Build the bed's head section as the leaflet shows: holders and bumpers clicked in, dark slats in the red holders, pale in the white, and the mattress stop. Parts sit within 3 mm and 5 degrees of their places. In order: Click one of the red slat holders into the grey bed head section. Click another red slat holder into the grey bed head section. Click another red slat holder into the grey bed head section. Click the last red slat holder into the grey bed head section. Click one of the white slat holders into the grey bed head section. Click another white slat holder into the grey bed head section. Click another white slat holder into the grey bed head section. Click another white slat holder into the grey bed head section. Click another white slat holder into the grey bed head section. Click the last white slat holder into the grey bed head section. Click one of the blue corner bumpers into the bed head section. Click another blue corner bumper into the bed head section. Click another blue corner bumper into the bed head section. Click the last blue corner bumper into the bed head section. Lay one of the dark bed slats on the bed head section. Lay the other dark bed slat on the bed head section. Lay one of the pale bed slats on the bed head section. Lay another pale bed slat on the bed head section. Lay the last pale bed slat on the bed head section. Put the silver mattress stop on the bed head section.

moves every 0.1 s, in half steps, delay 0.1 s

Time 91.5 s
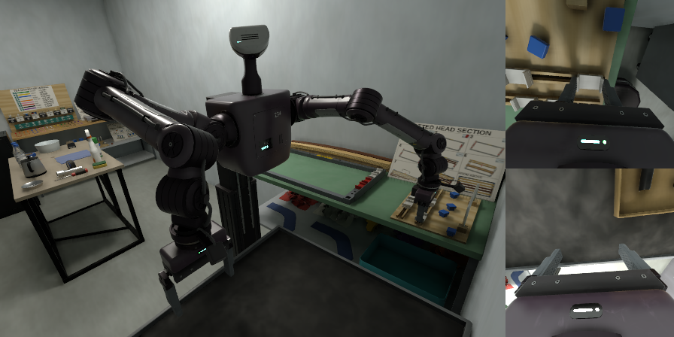C523 R471602338500600500427500432110e421510391 L652653450500600500428501431046e589542456

L500500504500500502490
hold
hold
hold
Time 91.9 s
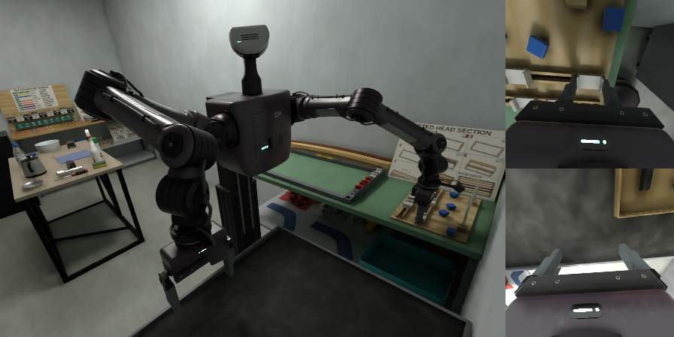C523 R471602338500600500427500432110e421511391 L653653450500600500428500431046e590542456

hold
L500486502
L500470502
L498452506
L497442512
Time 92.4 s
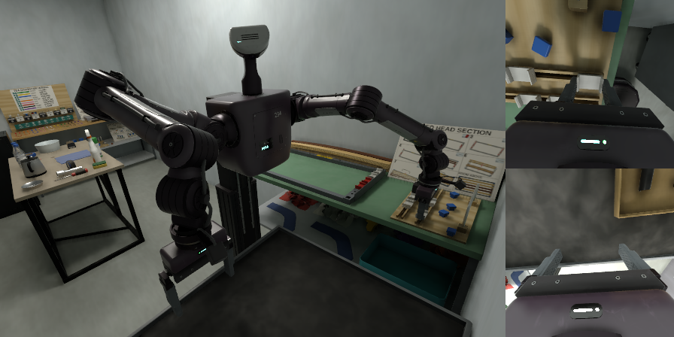C523 R471602338500600500427500432110e421511391 L653649450500600500428500431046e589540456

L494450530
L490464551
L486482577
L479494598
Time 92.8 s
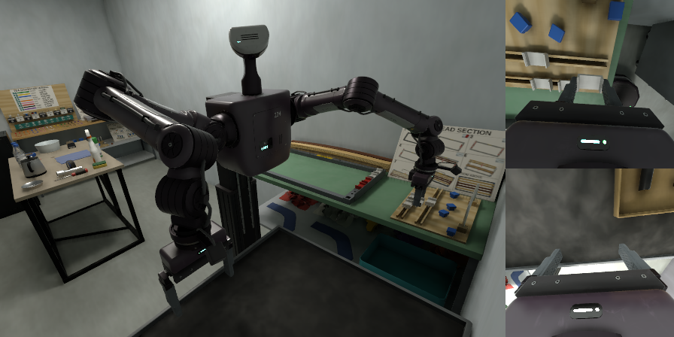C523 R471602338500600500427500432110e421511391 L651639458500600500428500431046e586533456

L472498616
L467498625
L461500629
L459500629
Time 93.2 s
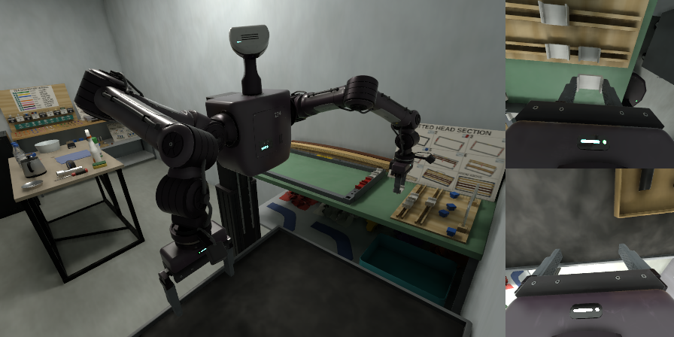C523 R471602338500600500427500432110e421510391 L644639483500600500428500431046e586532456

L457500627
L453500626e536506527
L447500624e543506537
L445500622
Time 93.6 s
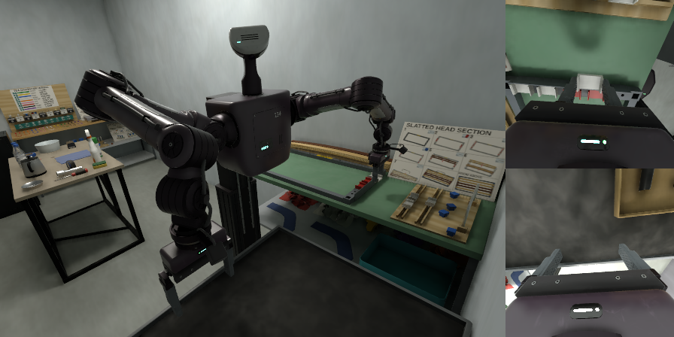C523 R471602338500600500427500432110e421511391 L634639511500600500428500431046e593533461

L440500621
L436500619
L432500617
L428500613
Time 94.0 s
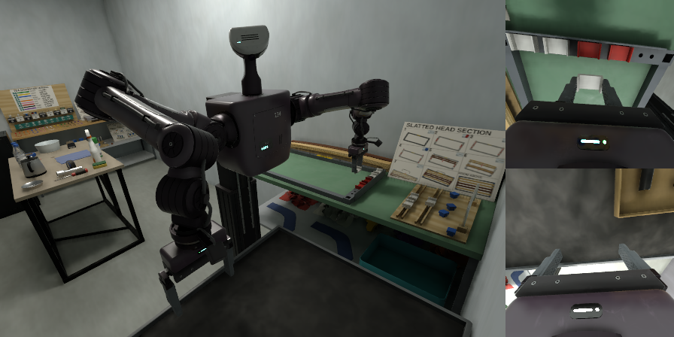C523 R471602338500600500427500432110e421511391 L619639541500600500428500431046e608538476

L424500610e551520591
L422500608e544494607
L415500604e535492618
L409500601e525510621
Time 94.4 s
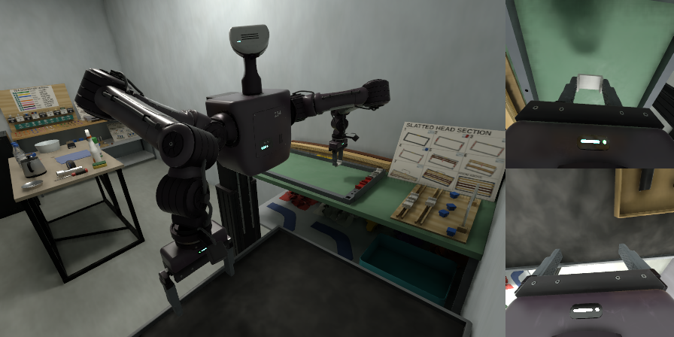C523 R471602339500600500427500432110e421511391 L601639565500600500428500431046e618540501

L407498599e513504625
L405500595e501502628
L400500589500502500500e489516627
L398498586e479514620
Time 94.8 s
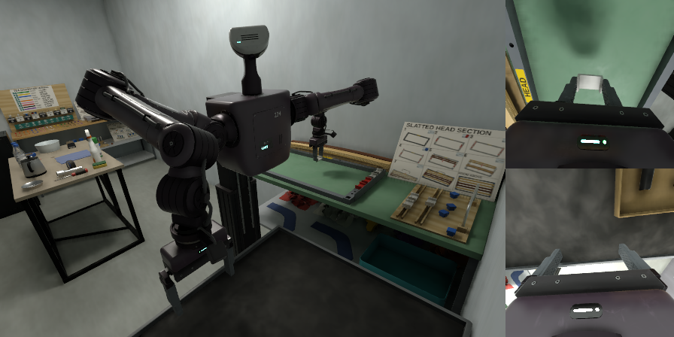C523 R471602339500600500427500432110e422511391 L583639584500600500428500431046e619541523

L396498582502500500500e463512621
L391500578
L389500576
L387500570
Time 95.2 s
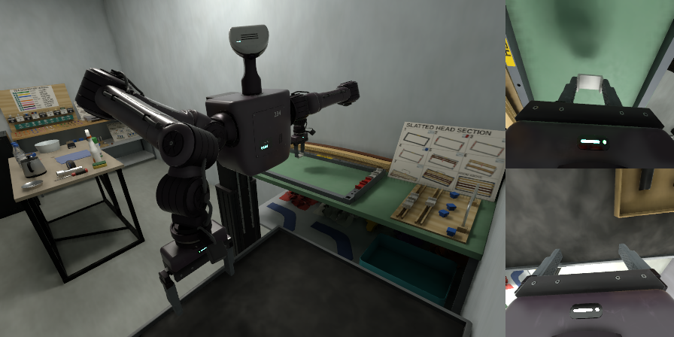C523 R471602339500600500427500432110e422510391 L559639602500600500427500431046e611545551

L382498567
L380498565
L380500561
L380500557500500502500
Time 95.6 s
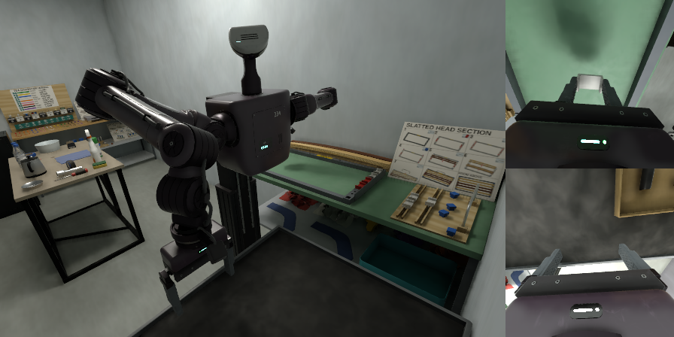C523 R471602339500600500427500432110e422510391 L534639616500600500427500431046e594553573

L377500551e390504562
L375500549e380484555
Re502500500 L383496545e381474541
Re500500500 L394500536502500500500e386472526
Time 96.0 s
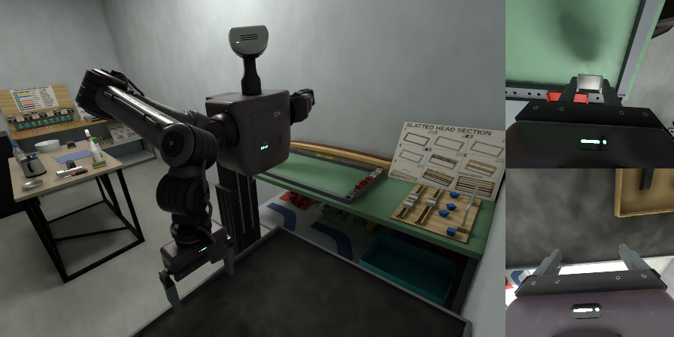C523 R471602339500600500427500432110e422511391 L506639628499600500427499432046e569554587

L414504528e403472515
L437508521e422484504
L463516513e454504503
L482526507
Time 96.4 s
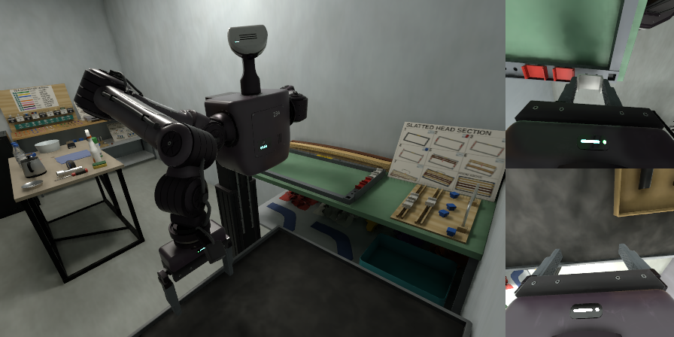C523 R470602339500600500427500432110e422510391 L489640634499600500427500432046e546549591

L496526502
L500518500
L500508500
hold
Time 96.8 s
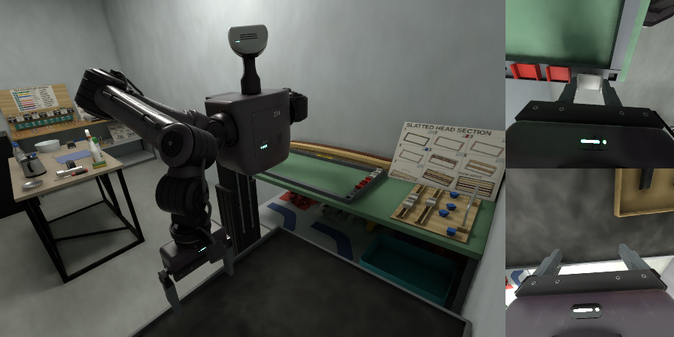C523 R470602339500600500427500432110e422510391 L487645634499600501427500432046e543551591

hold
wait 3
L502500498
L504500498
hold
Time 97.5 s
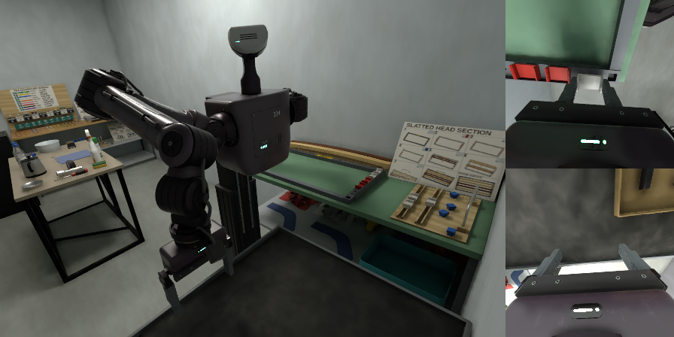C523 R470602339500600500427500432110e422510391 L487645634499600501427500432046e543552591

hold
hold
L500510500
L500518500
L500518500
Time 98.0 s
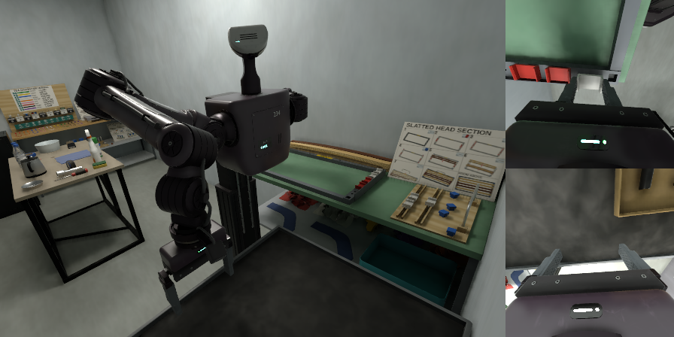C523 R470602339500600500427500432110e422510391 L488646634499600501427500432046e543552591

L500514500
L500514500
L502516500
L502522500
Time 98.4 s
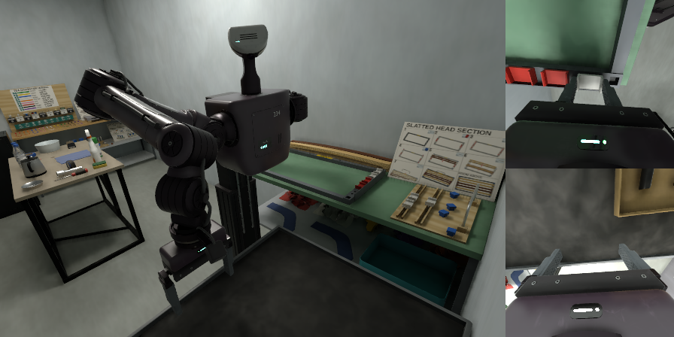C523 R470602339500600500427500432110e422510391 L488649634499600501427500432046e542554591

L502526500
L502526500
hold
L502508500
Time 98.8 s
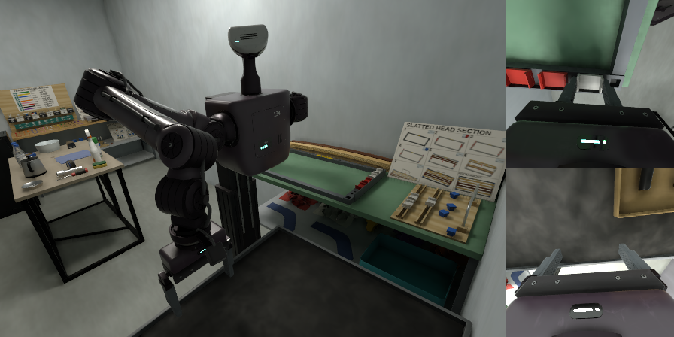C523 R470602338500600500427500432110e422510391 L488651634499600501427500432046e541555591

L502498500
L502496500
L502496500500500500500
hold
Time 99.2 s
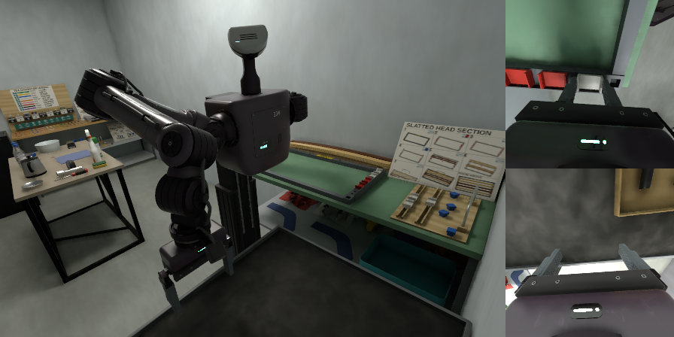C523 R470602339500600500427500432110e422510391 L488651634499600501427500432046e542555591

hold
L502496500500500500511
hold
hold
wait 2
